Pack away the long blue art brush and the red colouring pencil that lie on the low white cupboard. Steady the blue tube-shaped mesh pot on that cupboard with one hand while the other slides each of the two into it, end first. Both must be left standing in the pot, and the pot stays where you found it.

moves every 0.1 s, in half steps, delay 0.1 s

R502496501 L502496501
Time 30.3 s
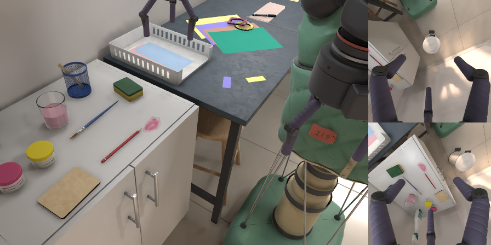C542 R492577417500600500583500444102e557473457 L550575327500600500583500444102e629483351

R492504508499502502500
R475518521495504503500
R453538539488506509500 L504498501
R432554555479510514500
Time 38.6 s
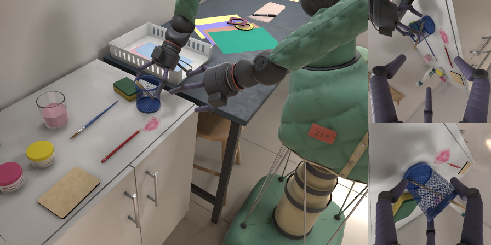C542 R475646450458571443549465420093e523518477 L502620417428558538551581471102e609528384

L467552604e464570567
L471540586502498501500
L481524555
L491508529
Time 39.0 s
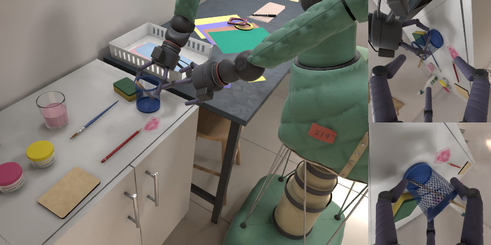C542 R475646450458571443549465420093e523518477 L496630434428558538551582472102e605538394

hold
hold
hold
hold
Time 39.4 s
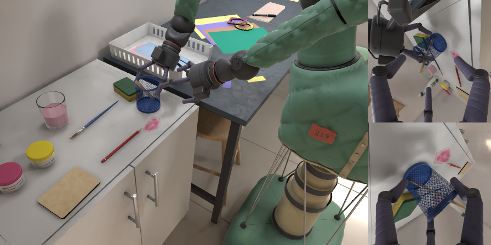C542 R475646450458571443549465420093e523518477 L495630436428557538550582473102e604539395

hold
hold
L504492501
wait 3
R502496499500500500510
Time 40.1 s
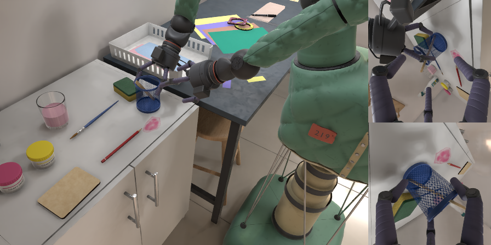C542 R475646450458571443549465420093e523518477 L495630436428557538550582473102e605539395

hold
hold
hold
hold
hold
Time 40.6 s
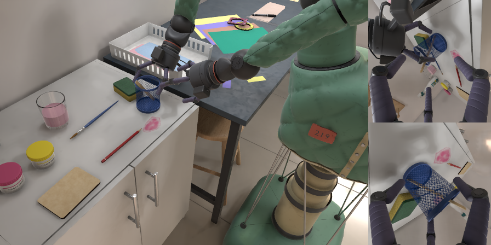C542 R475646450458571443549464420102e523518477 L495630436428557538550582473102e605539395

R502496501
R514488515
R528476534
R530454535505504495500
R521434523512506484500
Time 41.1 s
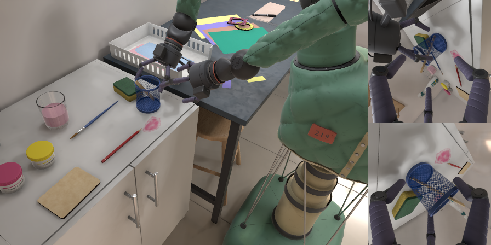C542 R478643454459571443548465420102e526515478 L495630436428557538550582473102e605539395

R499414490519510476500
R481404460523512471500
R469412438523514471500
R463428431521514472500
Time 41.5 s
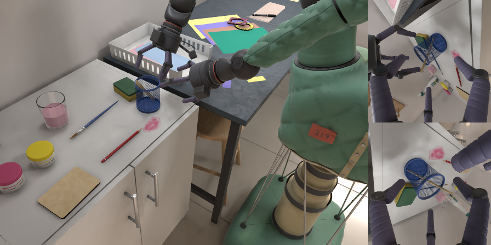C542 R476628449467583455538468413102e532498469 L495630436428557538550582473102e605539395

R461446432518514475500
R465464437517514479500
R470480440514514482500
R474490443514512484500
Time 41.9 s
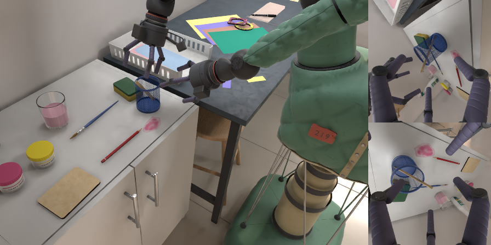C542 R469622438476591467526473407102e530491462 L495630436428557538551582473102e605539395

R475496445512512484500 L502496499
R477506444514512484500
R476516442515514486500
R478524440517514485500
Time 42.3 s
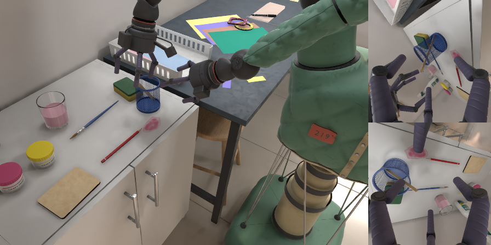C542 R465623428483596476518479404102e524493456 L495630436428557538550582473102e605539395

R483536434518516483500
R490556430522520482500
R502578431523522479500 L499500502
R519598445522524482500 L490508509
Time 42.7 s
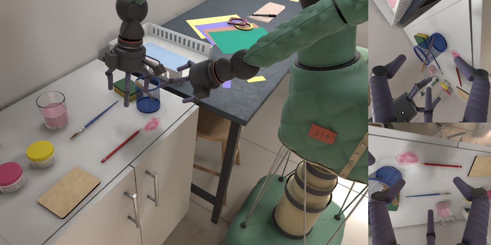C542 R462632416492599489506489401102e515501446 L495630436428557538550582473102e605539395

R528604464519522485500 L481516513
R527596485514518490500 L475520517
R519574495509512494500 L477518516
R511542501
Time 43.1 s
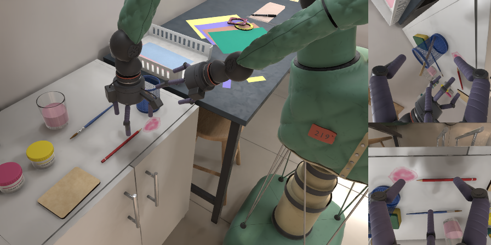C542 R466649412500600499494499400102e506514438 L491634439428557538551582473102e601543397

hold
R502500501 L502498501
L504496501500500500500
hold
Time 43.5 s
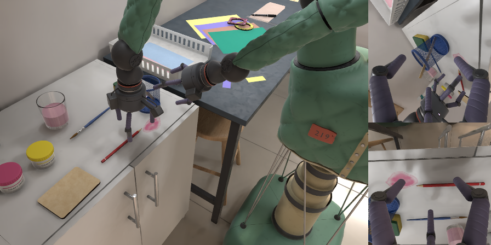C542 R466652412500600499493499400102e505516438 L490634439428557538551582473102e600544397

hold
L502496499
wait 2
R502496499501500502460 L493516506
R504498499501500502460 L481534513
R508510498500500500460 L468546519
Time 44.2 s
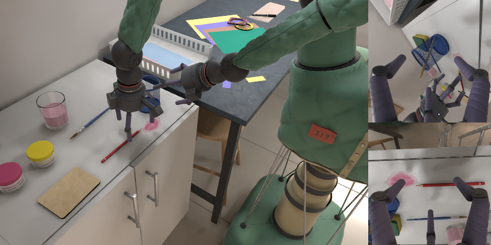C542 R466652412500600500493500400102e506516438 L489635439428557538551582473102e598546398

R510522497 L459544523
R510528497 L457534524
R506526498500500500460 L459522523
R504516499501500502460 L464510520
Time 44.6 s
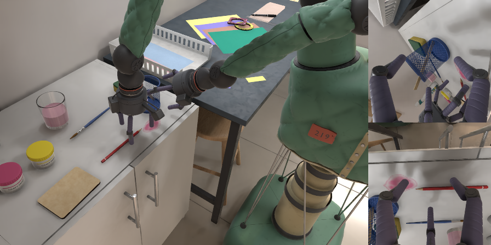C542 R467656411500600499493499400074e504520437 L482643443428558539551582473102e591554401

R504506501500500500476 L472502518
L485500512
R504498501500500500500
hold
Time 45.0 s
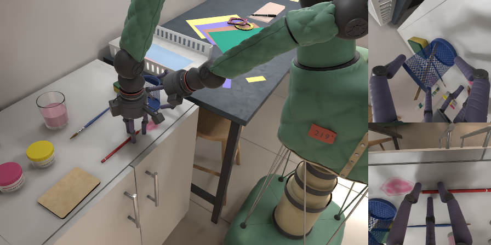C542 R467657411500600500493500400040e504520437 L477645446428558538551582473102e588556403

hold
hold
R504496499500500500460 L502496499500500500485
R502496499
hold
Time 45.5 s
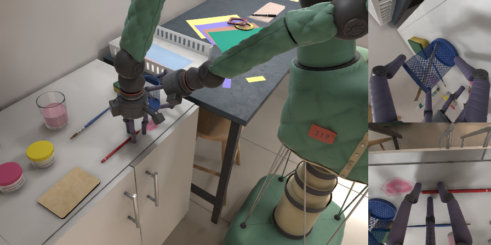C542 R467657411500600500493500400040e504520437 L476645446428558538551582473102e588556403

hold
hold
L504498501
hold
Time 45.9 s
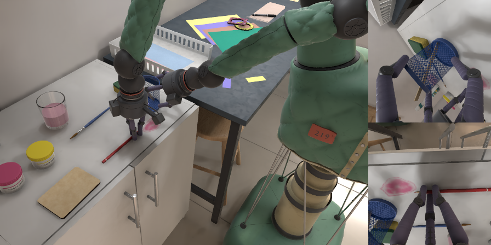C542 R467657411500600500493500400013e504521437 L476644446428558538551582473093e588556403

L504498501500500500493
L504498501500500500504
hold
hold
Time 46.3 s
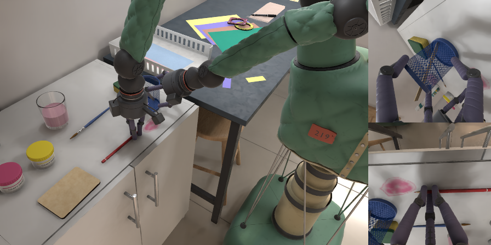C542 R467657411500600500493500400012e504520437 L476644446428558538551582473093e588556403

R504484501497508497500
R504472499492516494500
R506466500489526489500
R510468499485532483500
